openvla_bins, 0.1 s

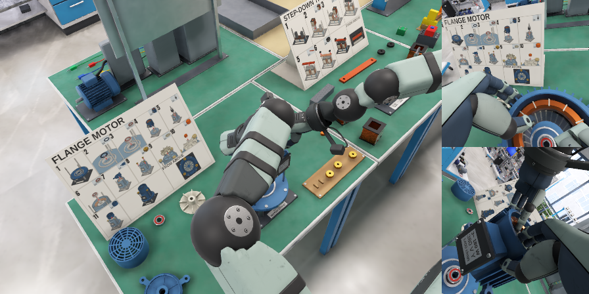R 141 -3 825, -19 57 80, -97 -25 -5, 17, tips 13 28 103, 17 57 105, 3 57 105, -10 65 102. L 53 -7 831, 37 19 91, 93 -4 -37, 23, tips 15 -20 104, 16 -56 105, 3 -55 105, -10 -50 101. Base. Camera 902, -10 -63 -77

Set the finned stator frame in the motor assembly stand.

128 129 129 128 128 128 5 128 128 128 128 128 128 128 128 128 128 128 128 128 130 129 128 128 128 25 128 128 128 128 128 128 128 128 128 128 128 128 128 128 128
